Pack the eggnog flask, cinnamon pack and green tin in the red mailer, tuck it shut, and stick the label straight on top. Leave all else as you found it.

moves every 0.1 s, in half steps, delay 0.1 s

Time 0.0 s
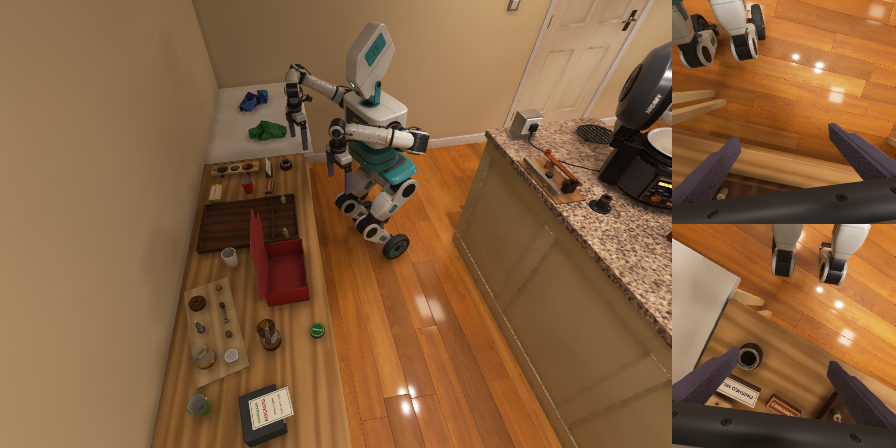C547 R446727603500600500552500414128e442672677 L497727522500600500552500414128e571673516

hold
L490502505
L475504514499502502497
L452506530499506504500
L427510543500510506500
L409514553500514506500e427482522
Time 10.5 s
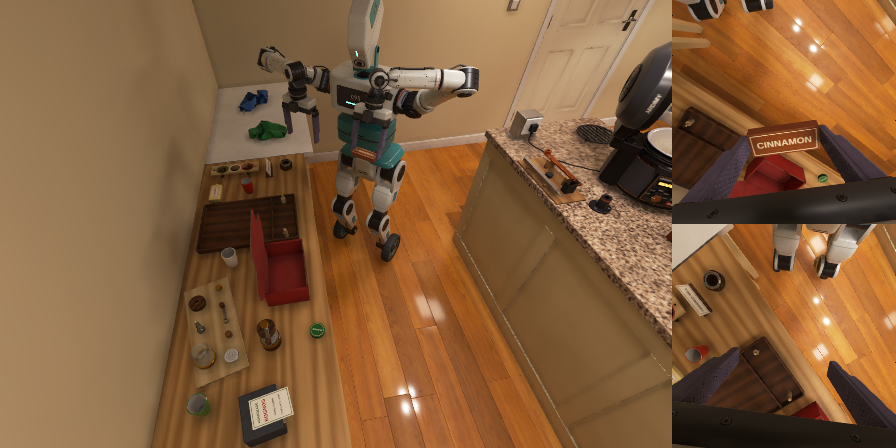C547 R462685545500600500585500448128e424630613 L526681509486597478585500448098e607623529

B521501575
B520501572
B519502567
B518501560
B516501553
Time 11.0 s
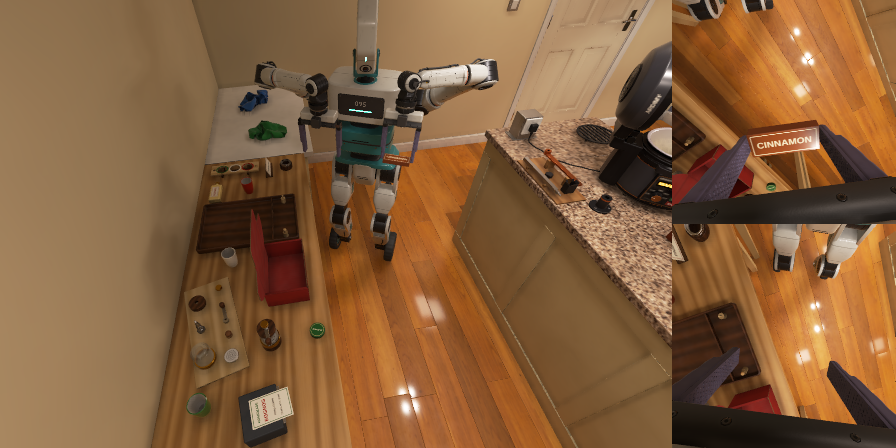C547 R483685518500600500596500473128e428630572 L554681500493597475596500473098e627623542

B513500545
R498498501 B510500536
L498500501 B507500526
B504501516
R498500501 L498500499 B502500507
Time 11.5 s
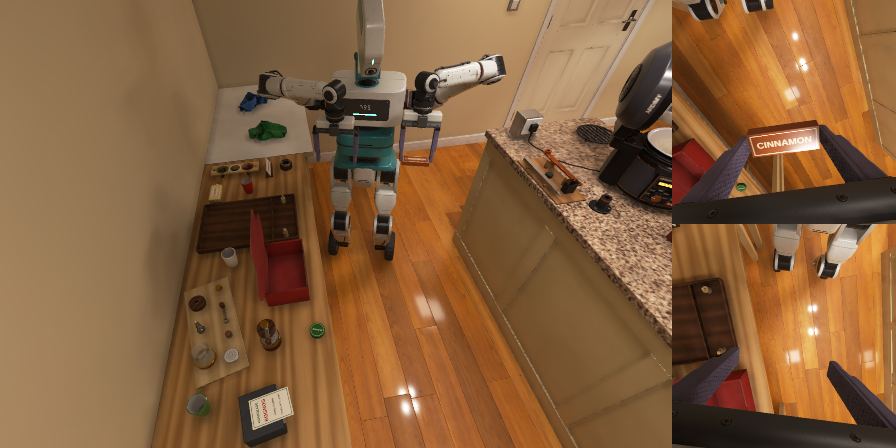C547 R496685505500600500599500488128e436630548 L569681499497597475599500488098e637623553

hold
L498498499
hold
hold
hold
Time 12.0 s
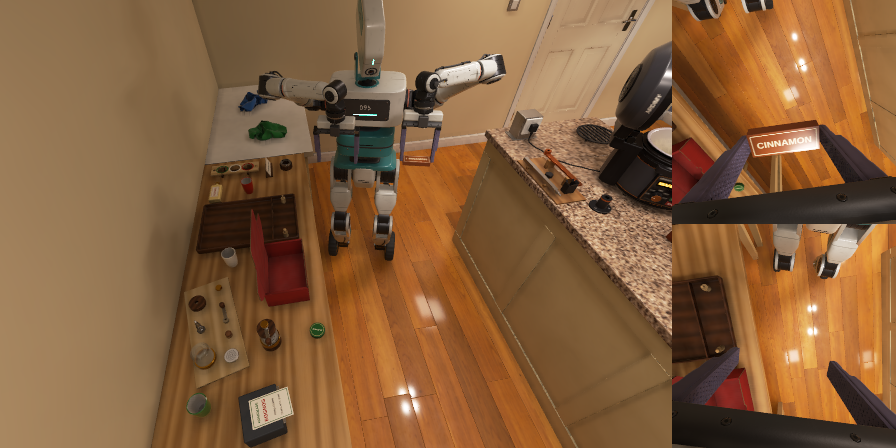C547 R496685505500600500599500488128e435630548 L569681498497597475599500488098e636622553

hold
R484506506500506500500
R464512510502514501494
R437522517502526501500
R414530525504536501490
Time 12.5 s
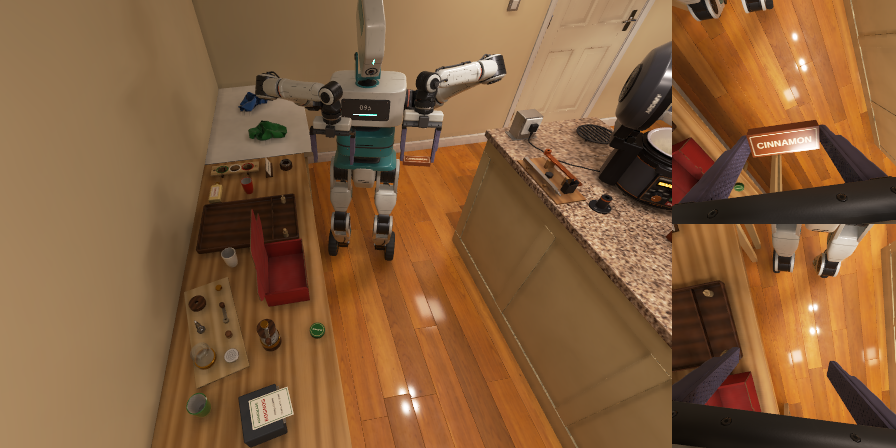C547 R489687508500600501597500477125e429632551 L569681498497597475599500488098e636622553

R400534529504544501500e424520553
R395536531504550501495e426522560
R393538531505554504500e430528561
R393538531505556504495e439532559
R395536531505558506500e445534561
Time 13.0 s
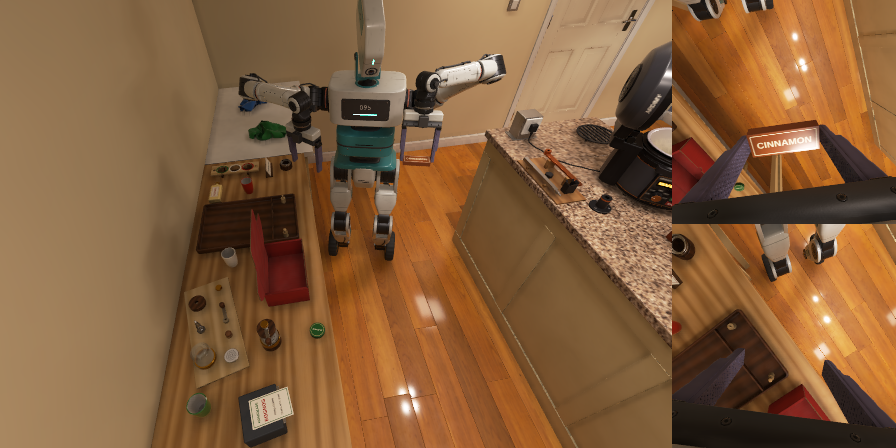C547 R463697515500600504579503438108e412638564 L569681498497597475599500488098e637622553

R395536531507562506494e453532561
R393538529507562506500
R393538531506562508496
R395536531504564507500
R395536531504566507495
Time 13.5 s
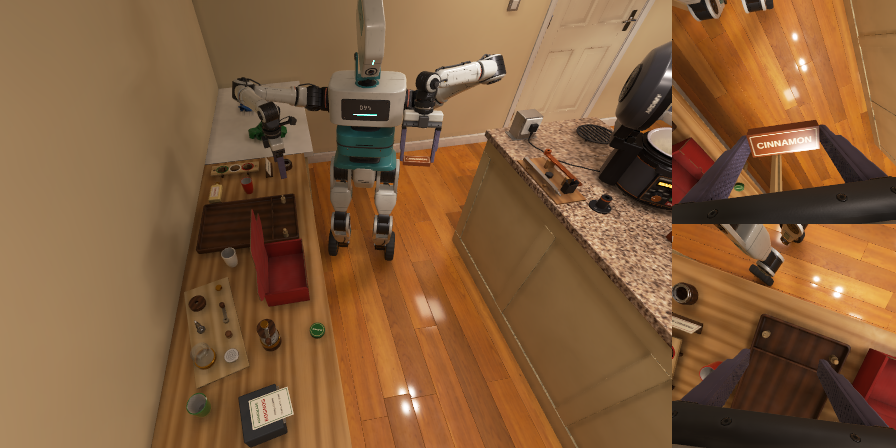C547 R433707524499600510530510405098e399648581 L569681498497597475599500488098e637623553

R395538530505566510500
R393538529505566512497e485530544
R393536529505564512500e488528540
R395536531505564512500e491524537
R395538531505562512500
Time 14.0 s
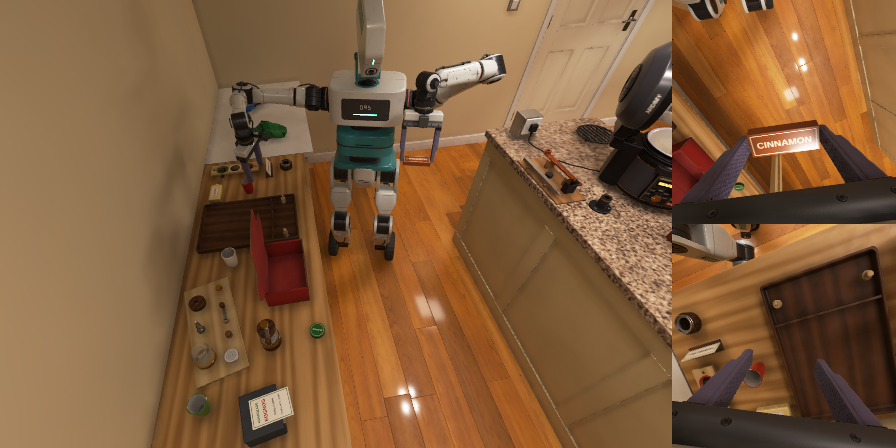C547 R401719533499599516460514409090e392660597 L569681498497597475599500488098e637622553

R393536529504560514500
R393536529504560514500
R393536529502558513500
R393538529502554513500
R393538529502552513500
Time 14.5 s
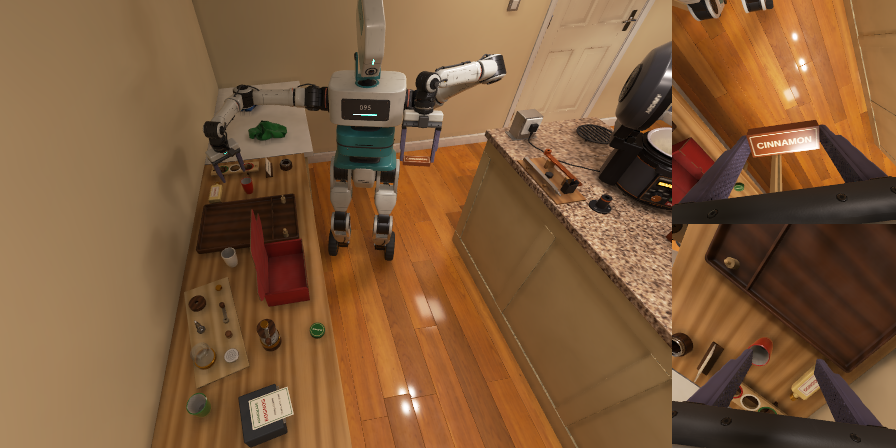C547 R374728541498598520419511442090e392664601 L569681498497597475599500488098e637622553

R396540528502550515500
R400544529502546513500
R410556528503536511500
R426566526501526511500
R450568521500514506500
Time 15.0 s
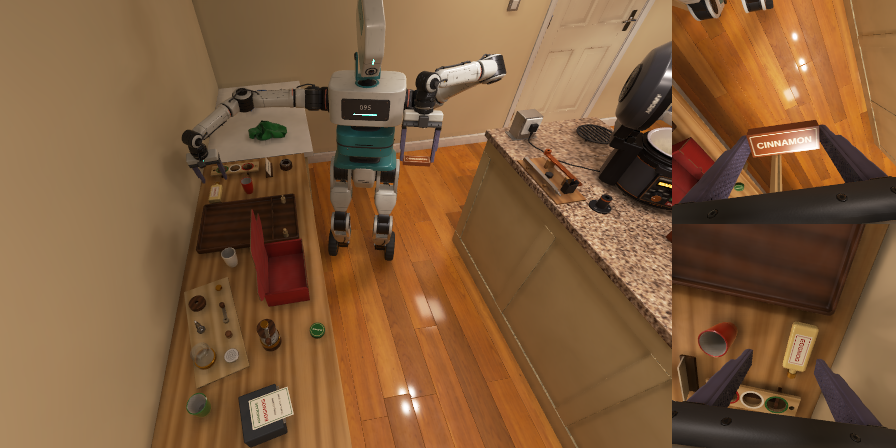C547 R346743551498597524401502484090e392666594 L569681498497597475599500488098e637622553

R470564516499506504500
R485550510
R494532505
R500516500
R500508500
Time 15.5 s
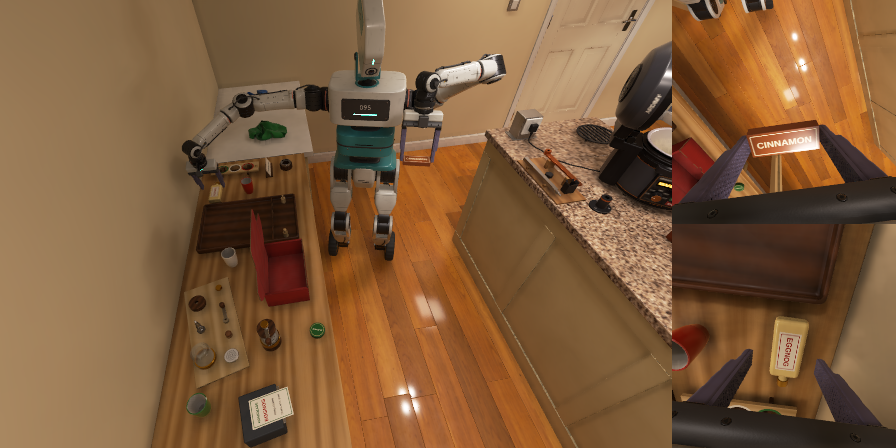C547 R341755554497597524401500487090e392669591 L569681498497597475599500488098e636622553

R500502500
hold
hold
R498510501
R495520503
R493534504
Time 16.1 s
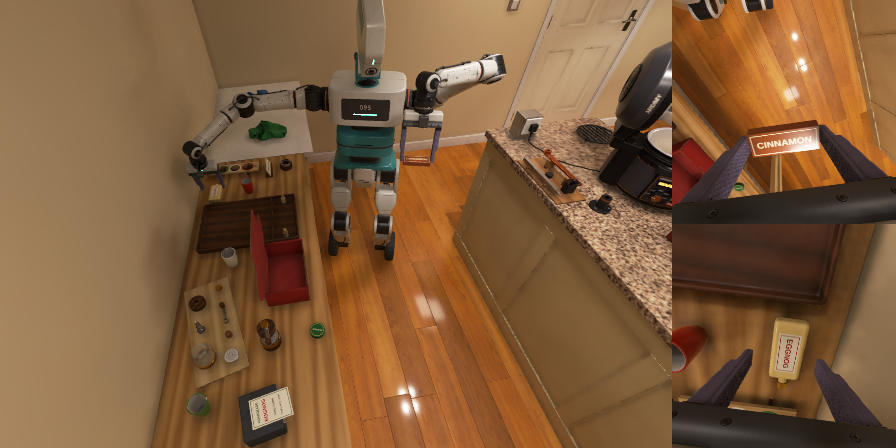C547 R341756554497597524401500487090e392670591 L569681498497597475599500488098e636622553

R492544506500498500500
R493544508
R496536507500500500460
R498524506
R499516502
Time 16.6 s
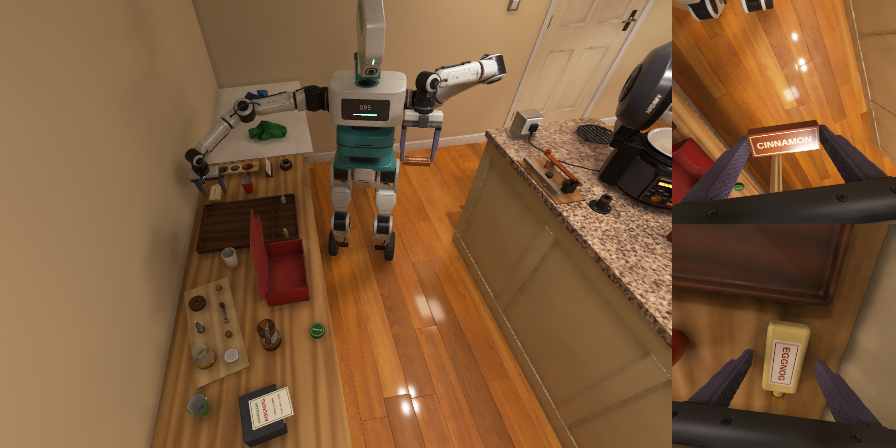C547 R339767557497597525401500486090e394674587 L569681498497597475599500488098e636622553

hold
R500502500
hold
hold
hold
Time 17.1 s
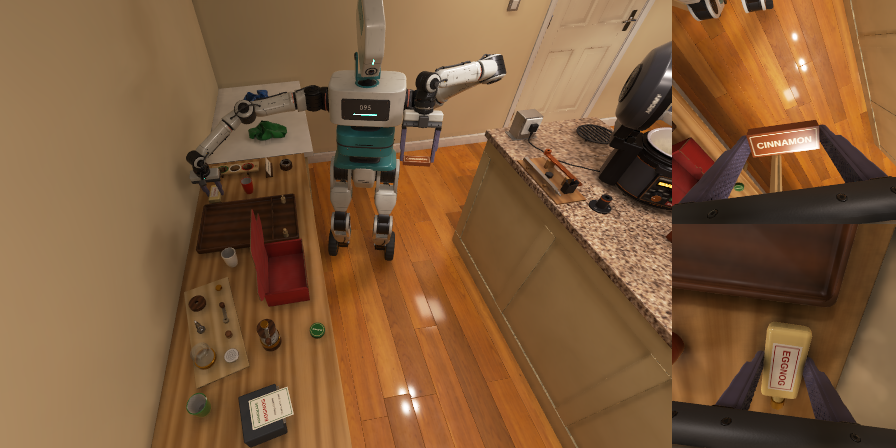C547 R339769557497597524401500486056e394675586 L569681498497597475599500488098e636622553

R499500502500500500493
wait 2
R500500500
R500498500
R501490498
R501474496
R502448492
R505422491
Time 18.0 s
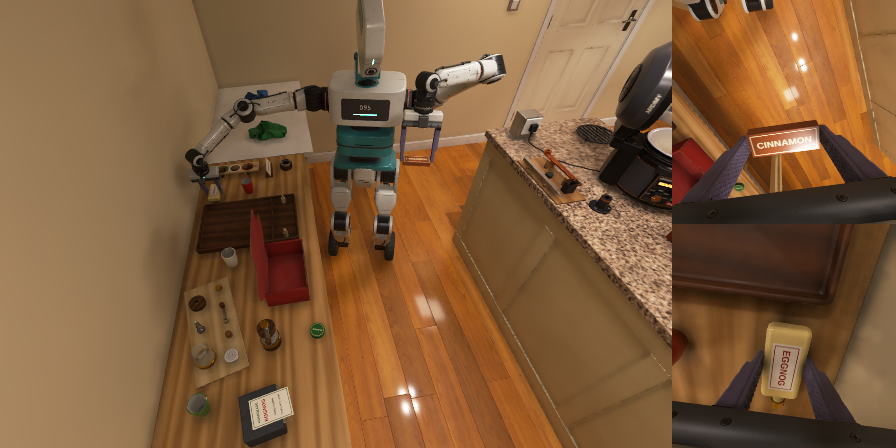C547 R340765556497597524401500486056e393674588 L569681498497597475599500488098e636622553

R515406486500498500500
R528402481500494500500
R552414474499486498500
R574432470499480498500
R591454466499476498500
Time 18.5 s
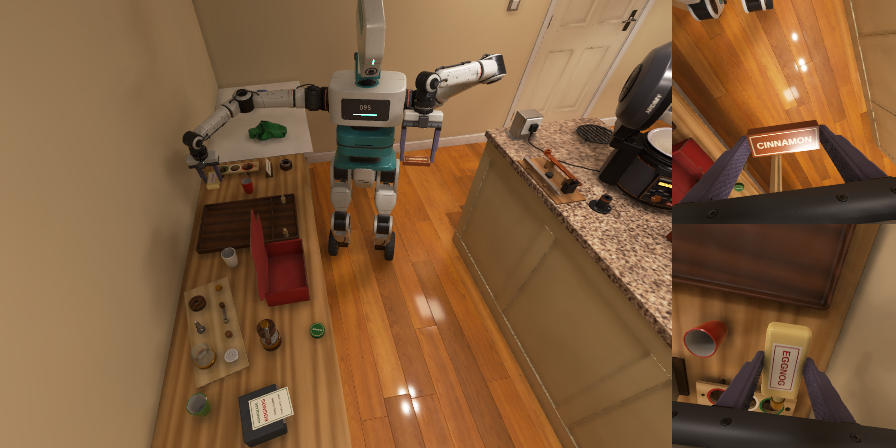C547 R348741551495597523402500478056e392667597 L569681498497597475599500488098e636622553

R604472464499472498500
R609482463499468498500
R611486464497466497500
R613486464497466495500
R613486464499464496500
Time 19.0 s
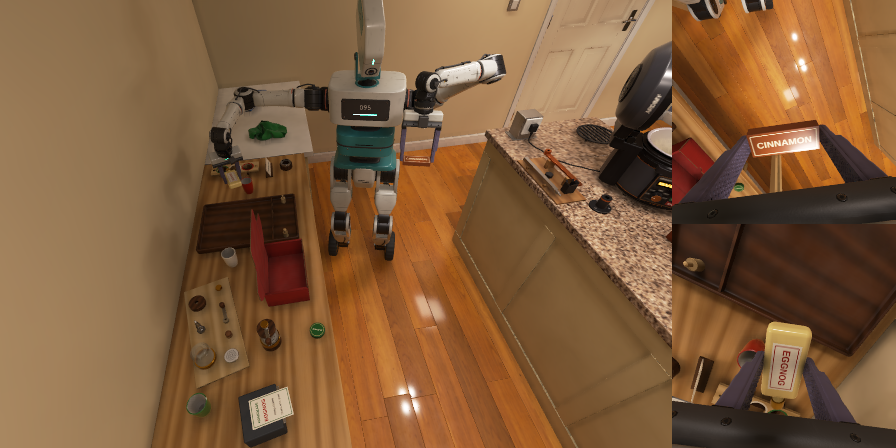C547 R377734541489598518413499451056e391668604 L569681498497597475599500488098e636622553

R613488463501464498500
R613488463501464498500e506474458
R613488464501462498500
R611486464501462498500
R611488464502464501500
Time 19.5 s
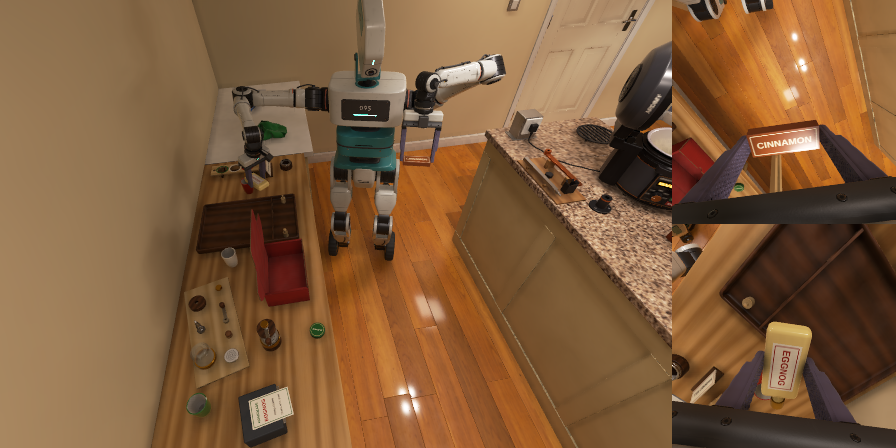C547 R407730531483598513435499424056e392663594 L569681498497597475599500488098e636623553

R611486462502466501500
R613486463502466501500
R613486464500468500500
R610486466502470501500e548468416
R608486465502474501500e558464415
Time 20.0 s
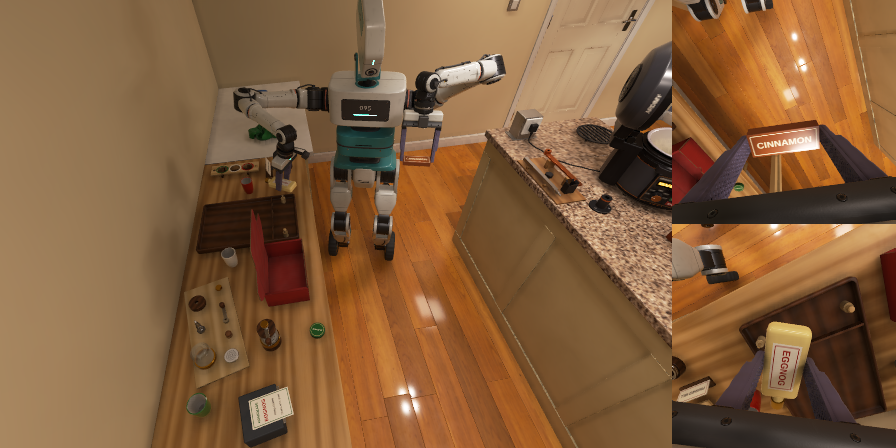C547 R441726520478597508466500406056e403653568 L569681498497597475599500488098e636622553

R607486463500480500500e566470419
R599486467500486500500e565480429
R576490476500492500500e553490447
R551492484e537492467
R525496493e519494485
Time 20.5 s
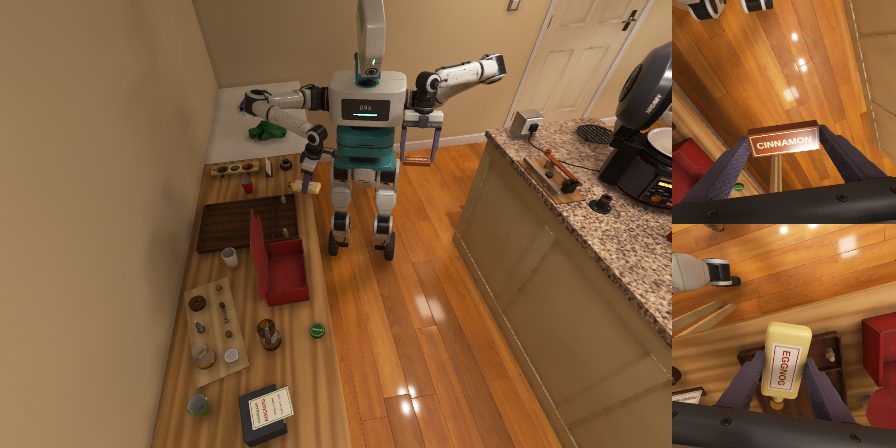C547 R463723512476597506477500403056e417648552 L569681498497597475599500488098e636622553

R507498496
hold
R498498499
hold
hold
B500500504
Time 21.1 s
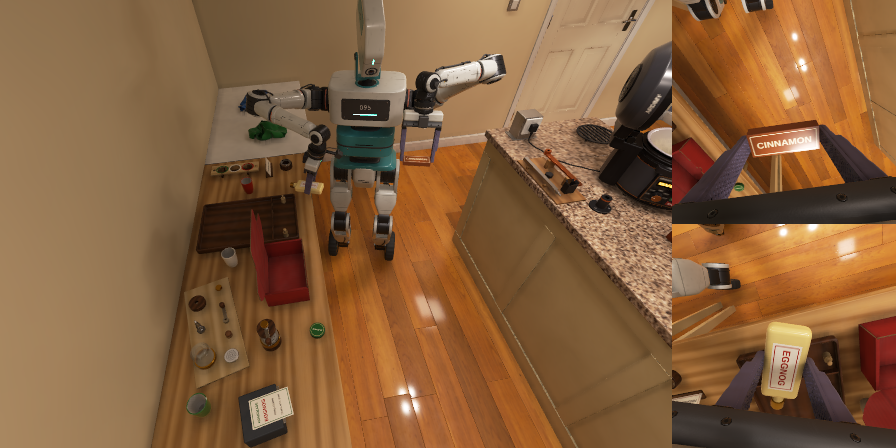C547 R465723512476597505477500403056e419647550 L569681498497597475599500488098e636622553

B500500515
B500500531
R502498499 L504500501 B500500547
R504498499 B500500558
R504498501500498500500 B500500565
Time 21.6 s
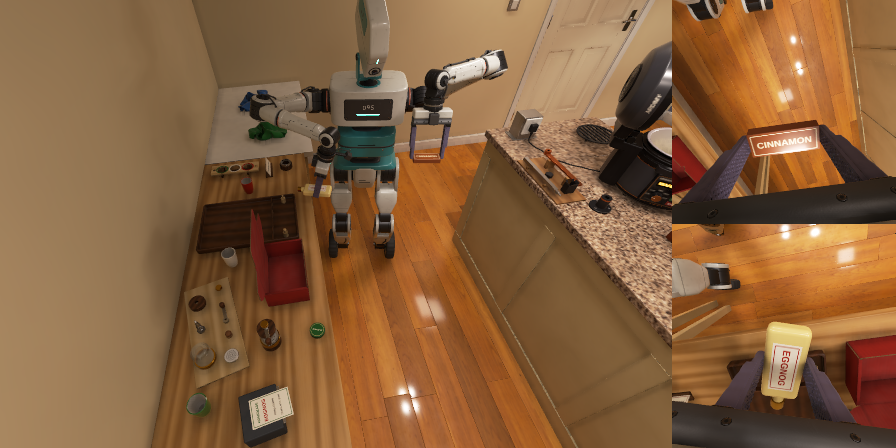C547 R476723505476597503488500401056e425647540 L582681503500597475600500499098e641622562

B500500567
R500498500 B500500565
B500500559
B500500549
B500500534
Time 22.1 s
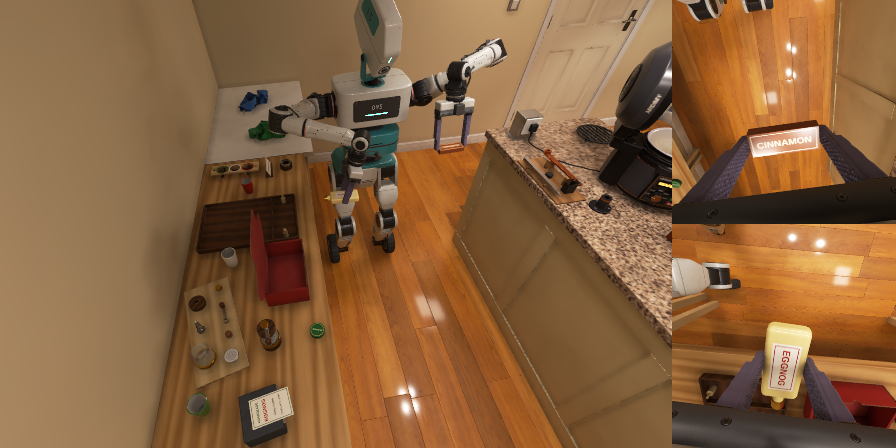C547 R504723495476597497513500401056e446647517 L606681519505597475597500523098e650623591

R498500499 B500500518
B501500505
R496500501 L497500497 B505500499
L499500498 B512500499
B519500500
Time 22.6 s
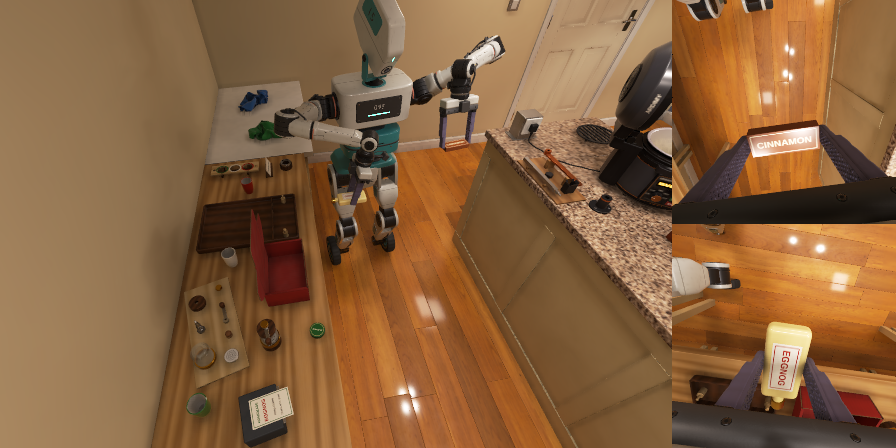C547 R509723493476597495518500402056e452647511 L610681521507597475596500528098e651622598

B524500500
B530500500
B536500501
B541500501
B545500500
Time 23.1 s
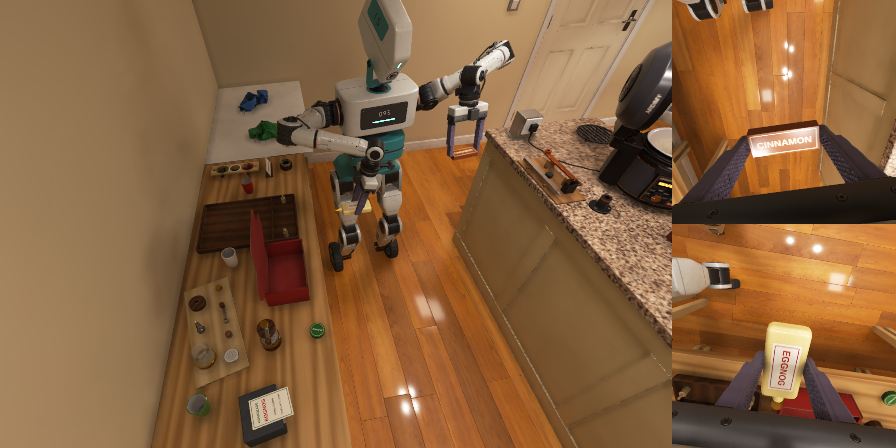C547 R514723477476597495518500402056e456647497 L615681506507597475596500528098e655622584

B550500500
B554500500
B558500500
B562500500
B565500500
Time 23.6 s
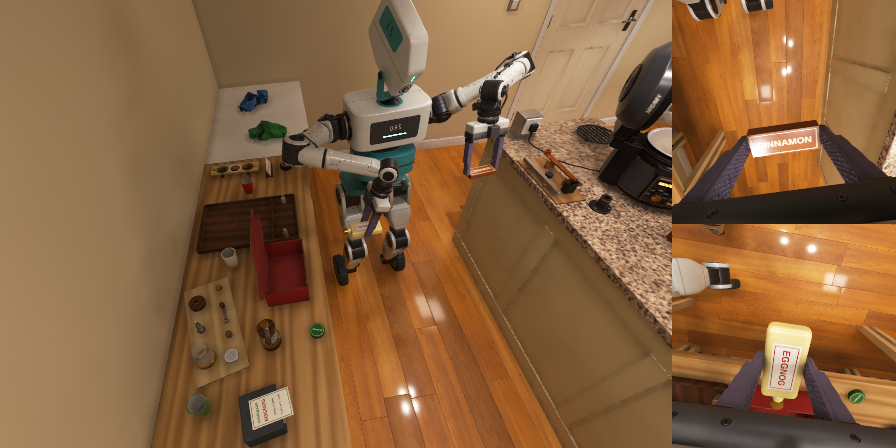C547 R522723448476597495518500402056e464647469 L623681477507597475596500528098e663622557

B567500500
B569500500
B570500501
B571500501
B572500500
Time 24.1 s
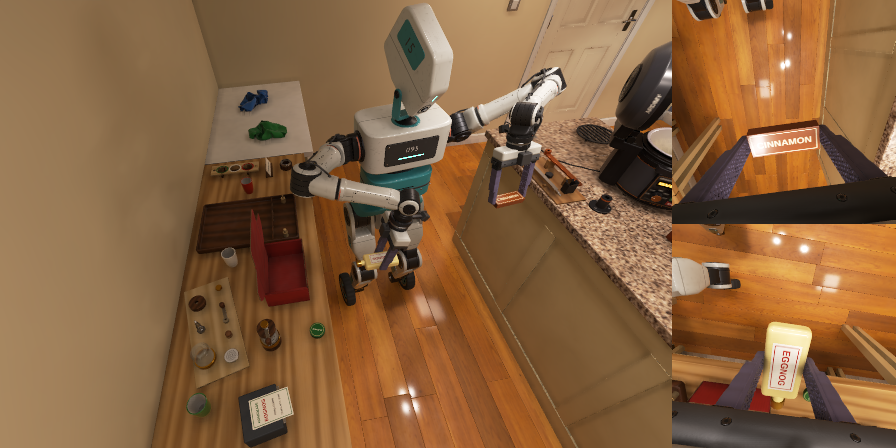C547 R534723408476597496518500402056e477647425 L635681437507597475596500528098e675622513

B572500500
B571500500
B569500500
B568500500
B566500500
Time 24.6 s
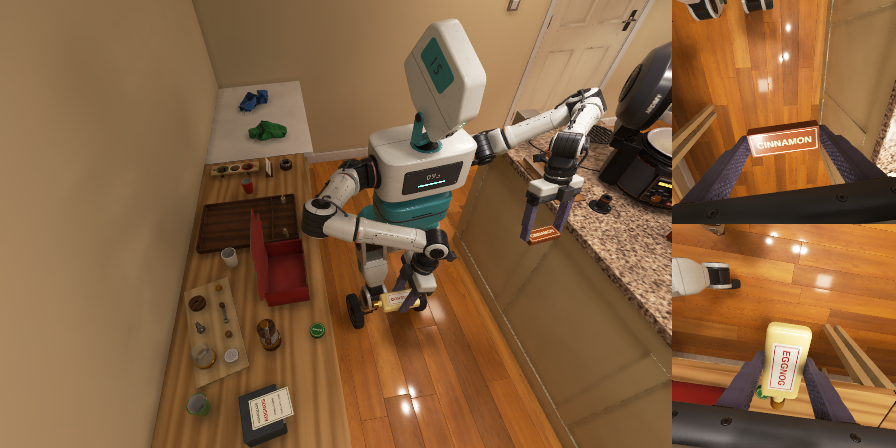C547 R544723374476597496518500402056e486647395 L645681402507597476596500528098e684622482

B563500500
B559500500
B556500501
B552500501
B547500500
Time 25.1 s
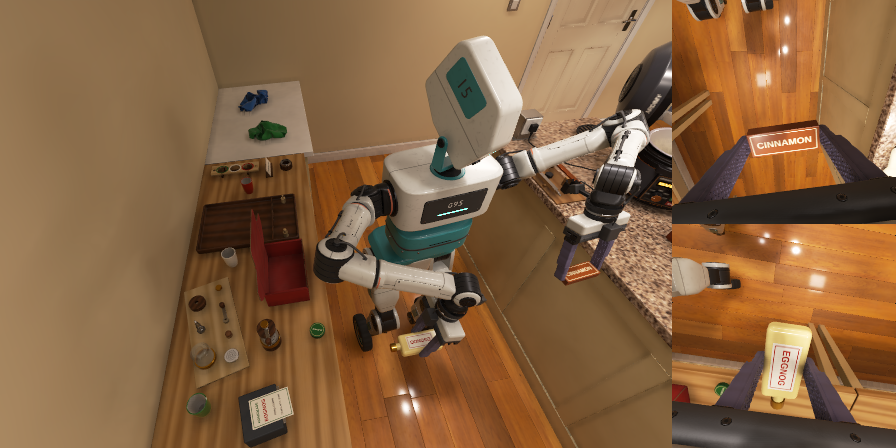C547 R553723341476597496518500402056e495647361 L655681370507597476596500528098e694622450

B542500500
B538500500
B532500500
B526500500
B521500500
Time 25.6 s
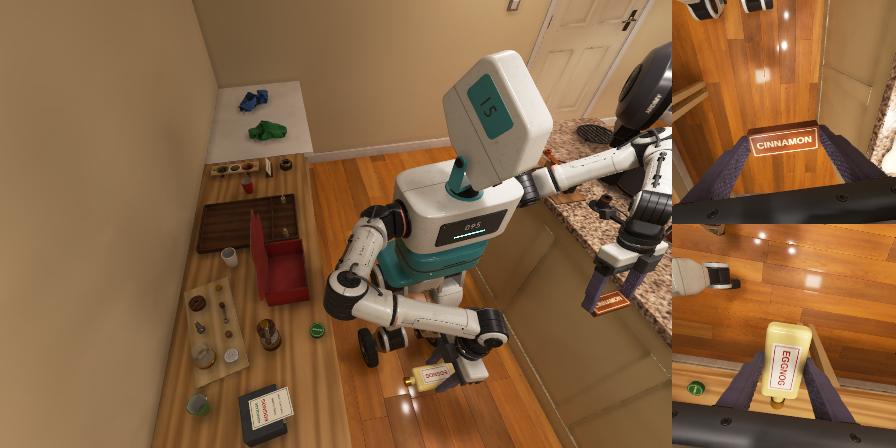C547 R559723321476597496518500402056e502647339 L661681350507597476596500528098e700622428

B515500500
B508500500
hold
B500500496
B500500490
